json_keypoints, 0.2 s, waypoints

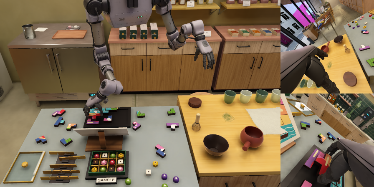R 317 -361 51, 1 0 -100, -36 -93 0, 71, tips 15 2 125, 24 87 126, 5 88 125, -12 43 55, -28 40 51. L 418 321 311, 0 0 -100, -100 0 0, 96, tips 15 12 123, 26 -105 124, 5 -106 125, -16 -106 122, -40 -102 103. Base. Camera 1419 -512 953, -76 32 -57, 40 92 -1
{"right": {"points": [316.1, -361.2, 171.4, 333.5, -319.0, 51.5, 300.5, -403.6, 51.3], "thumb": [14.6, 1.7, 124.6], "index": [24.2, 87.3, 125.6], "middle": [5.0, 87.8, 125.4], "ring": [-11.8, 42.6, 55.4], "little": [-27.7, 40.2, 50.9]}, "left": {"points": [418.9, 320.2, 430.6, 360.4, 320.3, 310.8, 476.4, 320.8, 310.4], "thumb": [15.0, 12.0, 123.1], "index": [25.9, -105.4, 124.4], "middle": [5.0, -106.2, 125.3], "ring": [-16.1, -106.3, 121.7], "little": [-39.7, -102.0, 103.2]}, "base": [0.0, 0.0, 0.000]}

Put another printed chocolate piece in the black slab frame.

{"right": {"points": [308.5, -363.4, 167.8, 323.4, -328.3, 47.8, 294.7, -398.9, 47.9], "thumb": [15.8, 10.4, 125.6], "index": [24.2, 82.9, 125.9], "middle": [5.0, 84.1, 125.1], "ring": [-11.6, 42.7, 55.4], "little": [-27.5, 40.2, 50.9]}, "left": {"points": [419.3, 320.3, 430.9, 361.0, 320.5, 311.0, 477.0, 321.0, 310.8]}, "base": [0.1, 0.1, 0.000]}
